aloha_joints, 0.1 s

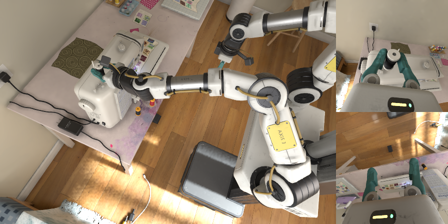R joints -8 -4 -10 129 -1 55 -1, 355 -190 316, 0 0 -100, 0 100 0, 72. L joints -43 52 -55 82 -46 -25 -99, 721 83 383, 93 -16 -33, -16 -99 0, 20. Torso joints 692. Camera 413 401 950, 7 -44 -90, -91 -39 12
[-0.746, 0.916, -0.956, 1.428, -0.801, -0.445, -1.732, 0.28, -0.148, -0.062, -0.182, 2.251, -0.013, 0.953, -0.026, 1.00, 0.692]

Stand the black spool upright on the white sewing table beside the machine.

[-0.867, 0.846, -1.065, 1.702, -0.665, -0.555, -1.894, 0.26, -0.148, -0.060, -0.182, 2.250, -0.013, 0.952, -0.026, 1.00, 0.692]
